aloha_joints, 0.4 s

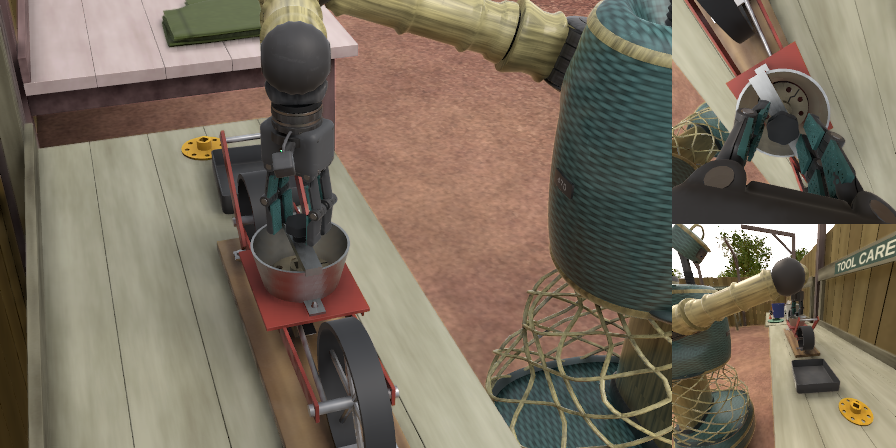R joints 108 15 91 95 -72 -94 -148, 672 143 224, 1 0 -100, 74 -67 0, 47. Torso joints 439. Camera 857 1092 861, -20 -81 -55, -97 24 0
[1.885, 0.265, 1.597, 1.651, -1.265, -1.649, -2.577, 0.42, 0.439]

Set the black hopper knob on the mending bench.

[1.938, 0.263, 1.527, 1.650, -1.219, -1.597, -1.876, 0.41, 0.438]
